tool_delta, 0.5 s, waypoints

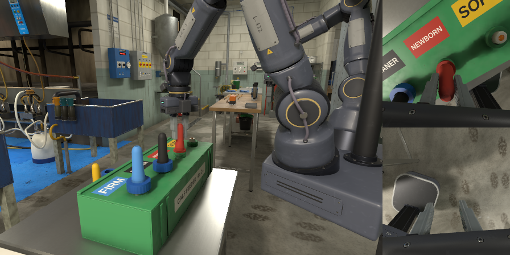R 368 126 1088, 0 100 0, 48 0 88, 42. L -36 194 712, 0 100 0, 85 0 53, 25. Base. Camera 382, 0 23 97, 100 0 0

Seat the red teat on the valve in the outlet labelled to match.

R500500500 L499501501500500500521 B500500500
